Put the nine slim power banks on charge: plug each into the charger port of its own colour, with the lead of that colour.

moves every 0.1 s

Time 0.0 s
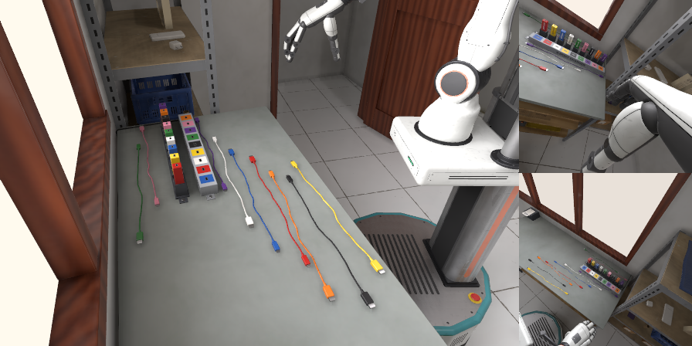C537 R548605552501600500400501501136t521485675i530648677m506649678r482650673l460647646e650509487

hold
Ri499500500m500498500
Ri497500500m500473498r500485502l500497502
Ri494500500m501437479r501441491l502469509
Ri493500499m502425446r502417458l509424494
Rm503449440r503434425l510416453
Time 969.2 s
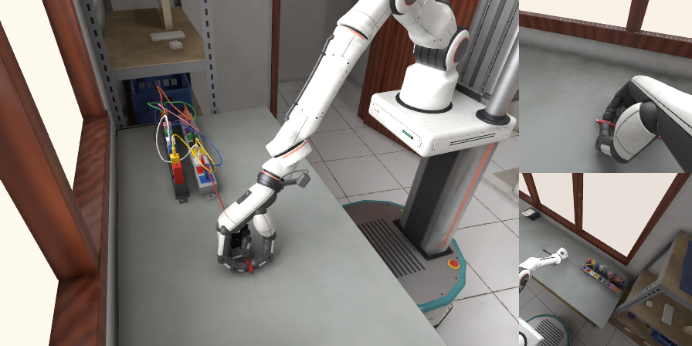C537 R496664374513588455404500472000t525552654i526578656m509562602r486557592l470555582e573535461

R500497501i501496498m500500495r500500496l501501496
R500494502t501505498i501496498m500500495r500500496l501501496
R501490502m500500496r500500496
R501487501m500500496r500501496l500501497
R501484501m500500496r500501496l500501497
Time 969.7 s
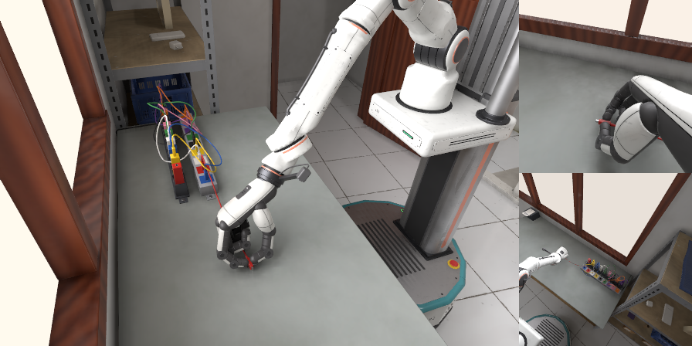C537 R495660374513588455404500472000t525553653i527578656m510562595r486557585l470557577e574532462

R501482501m500500496r499501496l500501497
R501485501m500501496r499501496l500501497
hold
Rm500502498r500502498l500501498
hold
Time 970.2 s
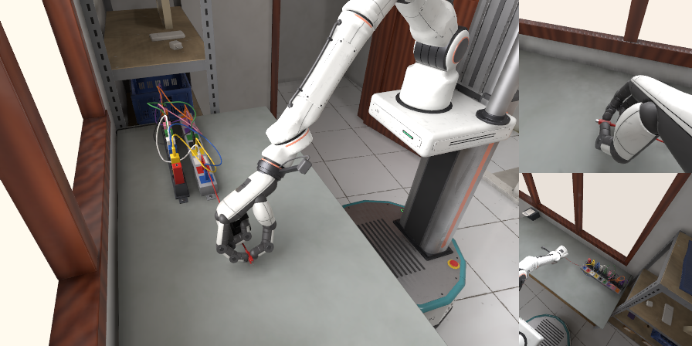C537 R496656374513588455404500472000t525553653i527578656m510564590r486559580l469559573e576529463

Rt501505498i501495498r500502499l500501500
R500495504500500501500t501511496i501490495m500500502r499501501l501500501
R498491507500500503500t502517492i503484491
R496487510501500505500t502518491i503483490m499500500r500501500
R496486512502500506500t503518491i504482490m500500499r500501499l500500499
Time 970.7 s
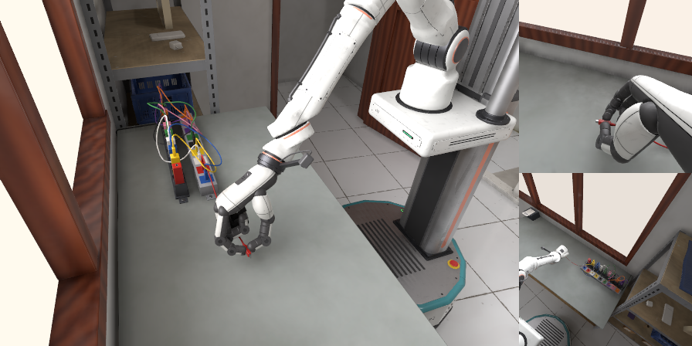C537 R494652377509589456404495472000t524554654i528577656m509564590r486560581l469559573e577527465

R496484513502500506500r500501498
R496484513503500506500m500500499
R495483513503500506500
R495483514504500506500
R494482515504500506500
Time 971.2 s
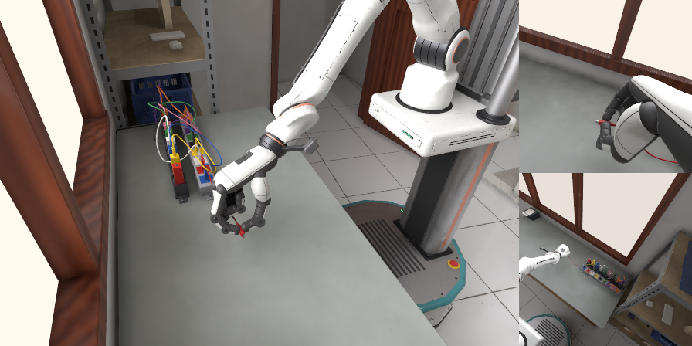C537 R490644384498592461405486471000t524554654i526577657m509564589r486561580l469559572e581520469

R495482514504500505500
R494483514504500505500
R494483513504500505500
R494485514505500505500
R493484514505500505500
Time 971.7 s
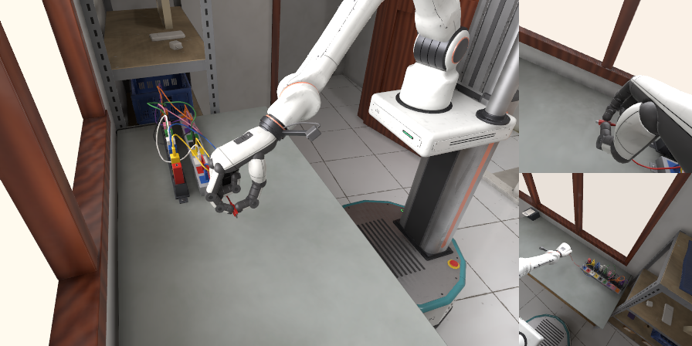C537 R486635392489594469407479470000t524554654i526577657m509564589r486561580l469559572e585515473

R493485515505500505500
R492485515505501506500
R492486514506501506500
R491485514507501506500
R491485515508501506500
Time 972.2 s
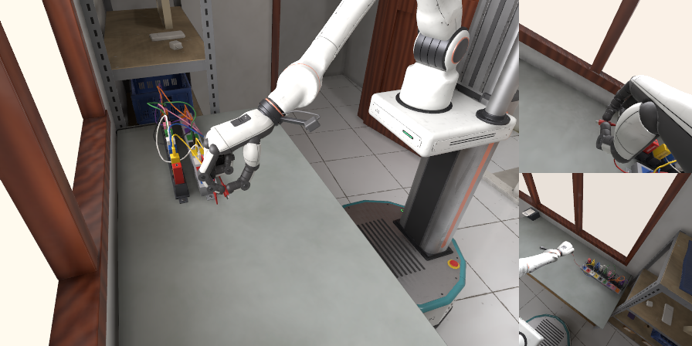C537 R481627399479595479409473469000t524554654i526577657m509564589r486561580l469559572e588511476

R490485516508502507500
R489485516510502507500
R489486517511503506500
R488485517512504506500
R488484518514504506500
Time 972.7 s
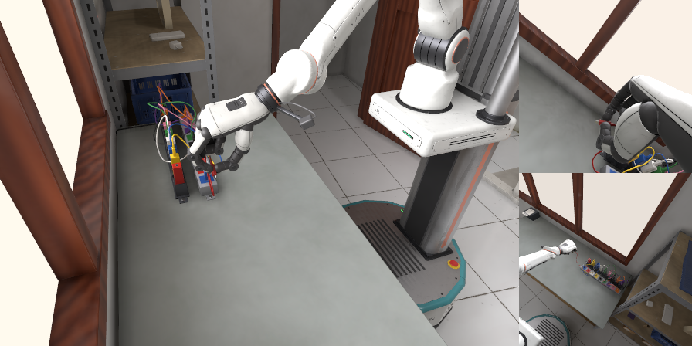C537 R473620409467594499411469468000t524554654i526577657m509564589r486561580l469559572e590509477

R486484519516504505500
R483484521517505503500
R481488521518505501500
R480491521518505500500
R477497523519504500500
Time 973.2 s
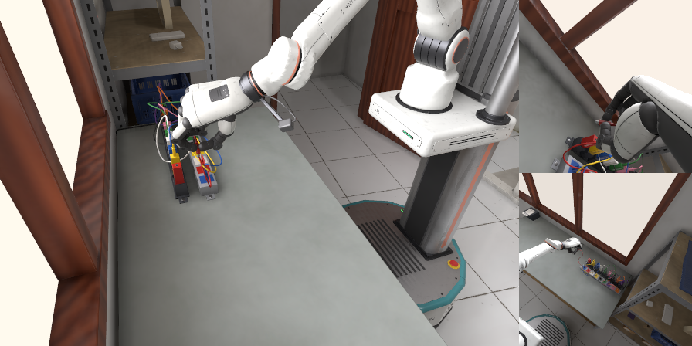C537 R463613422466589531409477467000t524554654i526577657m509564589r486561580l469559572e588512474

R474501524519504499500
R471509526519504499500
R470517528518504500500t505518491i504482488
R474526527515503501500
R478531524513502501500
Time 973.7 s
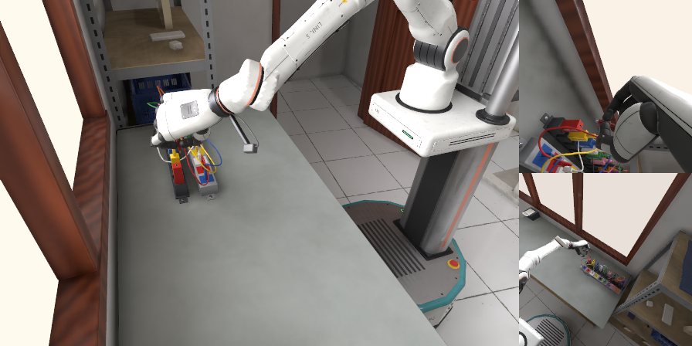C537 R449622437471575560406490468000t525554654i526577657m509564589r486561580l469559572e575527468

R484533520509501501500
R489532517506500502500
R494521512
R498511506
R500504503
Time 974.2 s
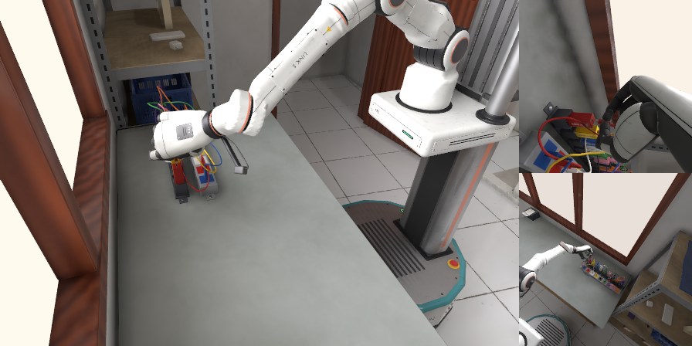C537 R445633443471570565406491467000t525554654i526577657m509564589r486561580l469559572e569536466

R501501501500500501500
hold
hold
R500499501
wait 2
R500500501501500500500
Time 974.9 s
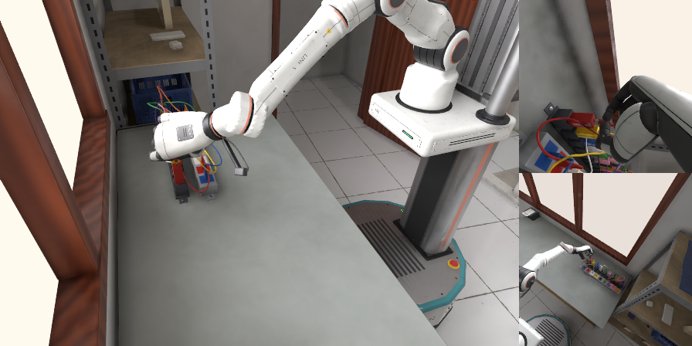C537 R444634443470569566406490468000t525554654i526577657m509564589r486561580l469559572e569537466

R499501501502500499500
R499501501502500499500
R500501502
hold
R501499501
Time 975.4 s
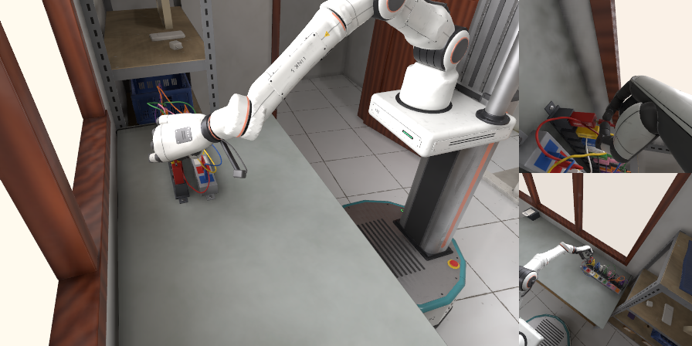C537 R444635444471568567406492467000t525554654i526577657m509564589r486561580l469559572e568538465

hold
hold
R501500500505499500500
R500500499509499500500
R501501499509500501500
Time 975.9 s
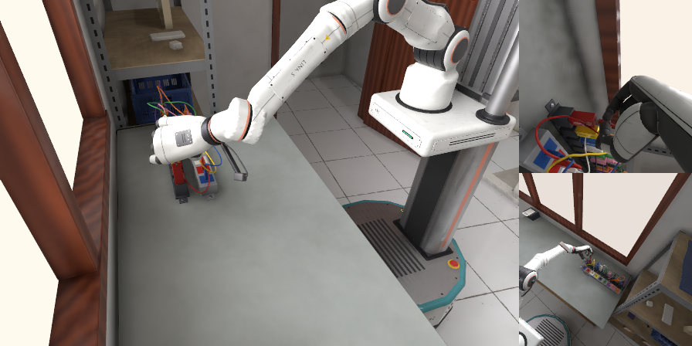C537 R444634443471563571406495466000t525554654i526577657m509564589r486561580l469559572e568541463

R501501500507500502500
R501502500505500503500
R501502501504500503500
R501502501504500502500
R502502501503500502500
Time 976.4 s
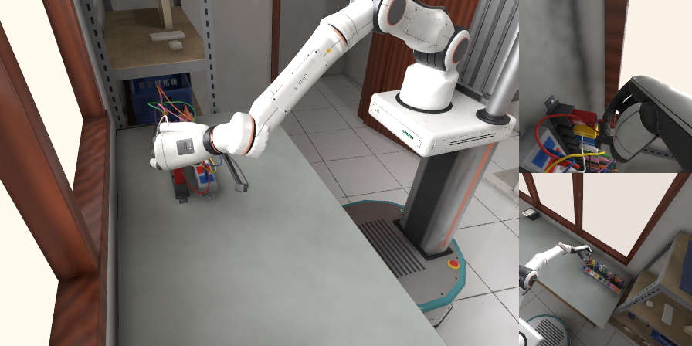C537 R444634443468555577406494466000t525554654i526577657m509564589r486561580l469559572e567545460

R502503502503500503500
R502504502503500503500
R502505501503500503500
R502505502503500502500
hold
